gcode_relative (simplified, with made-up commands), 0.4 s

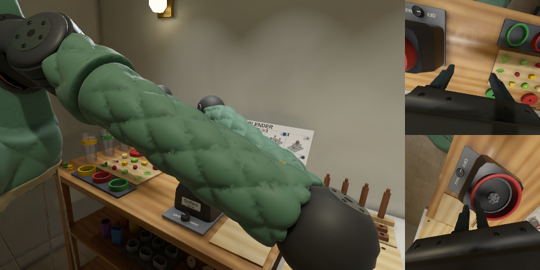R 398 -487 185, 0 0 -100, 90 43 0, 15. L 510 -263 196, 0 0 -100, 35 93 0, 80. Base. Camera -314 -654 524, 93 25 -28, 27 -96 3

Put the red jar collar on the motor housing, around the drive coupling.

T1 G91 G1 X-22.4 Y-66.9 Z20.3 A-0.2 B0.1 C0.0 S15.1
T2 G91 G1 X-0.2 Y-0.1 Z0.1
